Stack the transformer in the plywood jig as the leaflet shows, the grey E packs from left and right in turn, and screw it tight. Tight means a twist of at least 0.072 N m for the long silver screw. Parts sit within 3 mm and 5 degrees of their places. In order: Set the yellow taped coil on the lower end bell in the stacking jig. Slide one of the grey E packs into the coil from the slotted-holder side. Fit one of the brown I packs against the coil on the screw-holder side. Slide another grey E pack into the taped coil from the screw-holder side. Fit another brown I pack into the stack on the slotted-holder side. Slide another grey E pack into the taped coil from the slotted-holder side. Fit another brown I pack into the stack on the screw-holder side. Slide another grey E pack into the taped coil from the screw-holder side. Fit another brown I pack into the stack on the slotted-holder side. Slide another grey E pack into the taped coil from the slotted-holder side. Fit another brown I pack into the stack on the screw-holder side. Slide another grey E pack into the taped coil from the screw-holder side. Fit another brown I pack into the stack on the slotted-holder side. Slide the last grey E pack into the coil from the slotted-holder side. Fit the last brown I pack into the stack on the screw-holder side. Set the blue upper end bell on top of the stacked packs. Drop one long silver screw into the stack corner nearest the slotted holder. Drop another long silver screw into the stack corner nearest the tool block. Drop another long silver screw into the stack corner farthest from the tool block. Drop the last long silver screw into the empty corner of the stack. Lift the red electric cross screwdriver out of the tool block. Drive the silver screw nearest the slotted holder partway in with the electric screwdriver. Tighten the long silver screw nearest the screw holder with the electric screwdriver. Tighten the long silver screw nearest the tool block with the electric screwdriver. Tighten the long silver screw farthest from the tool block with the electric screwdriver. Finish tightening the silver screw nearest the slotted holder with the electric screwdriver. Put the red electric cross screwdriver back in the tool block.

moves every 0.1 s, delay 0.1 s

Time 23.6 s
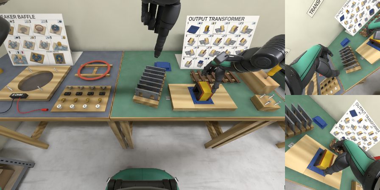C550 R575580338500600502497498600090t515494625i521599625m504599626r488600622l473597606e627544246 L513532322489598516476513404033t515487625i516422626m506456574r490460566l479461560e430511297 E500542

L502517498509515507500t500500499i500502500
L501517499510515507500t500491499i500512498m500500498r500500498l500500498
L500517499510515506500t500499500i500501500m501500500r500500499l500500499
L499516499509515506500t500494499i500506499
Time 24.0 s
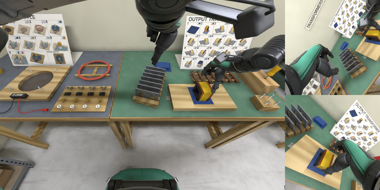C550 R575580338500600502497498600090t515494625i521599625m504599626r488600622l473597606e627544246 L513540322485593533454523414022t515480624i516430625m506456573r490460565l479461558e425514297 E500542

L498517498509515506500t500502500i500495500m500500501r500500501l500500501
L498517499510515505500
L497517499510515505500
L496518499509515506500
